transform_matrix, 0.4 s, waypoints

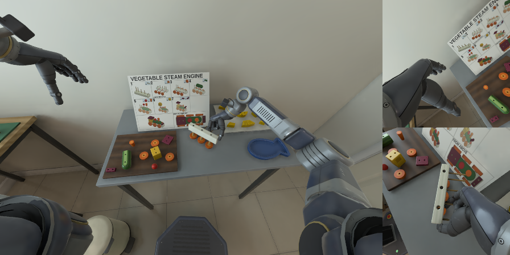R 503 -99 74, -56 11 -82, 66 65 -36, 28, tips 14 15 125, 15 70 124, 6 45 62, -10 43 56, -22 42 51. L 452 386 358, 0 0 -100, -100 0 0, 96, tips 15 12 123, 21 -106 124, 4 -106 125, -13 -107 122, -28 -104 102. Base. Camera 112 4 578, 66 2 -75, 3 -100 0
right matrix: -0.497 0.665 -0.558 0.503 0.750 0.652 0.109 -0.099 0.436 -0.365 -0.823 0.074; gripper: 0.028; thumb: 0.014 0.015 0.125; index: 0.015 0.070 0.124; middle: 0.006 0.045 0.062; ring: -0.010 0.043 0.056; little: -0.022 0.042 0.051
left matrix: 0.000 -1.000 -0.002 0.452 -1.000 0.000 -0.001 0.386 0.001 0.002 -1.000 0.358; gripper: 0.096; thumb: 0.015 0.012 0.123; index: 0.021 -0.106 0.124; middle: 0.004 -0.106 0.125; ring: -0.013 -0.107 0.122; little: -0.028 -0.104 0.102
base: 0.000 0.000 0.000

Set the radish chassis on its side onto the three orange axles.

right matrix: -0.497 0.665 -0.558 0.502 0.749 0.653 0.110 -0.099 0.437 -0.363 -0.823 0.064; gripper: 0.014; thumb: 0.015 0.038 0.120; index: 0.018 0.051 0.119; ring: -0.011 0.042 0.056; little: -0.021 0.041 0.052
left matrix: 0.000 -1.000 -0.001 0.452 -1.000 0.000 0.000 0.386 0.000 0.001 -1.000 0.358
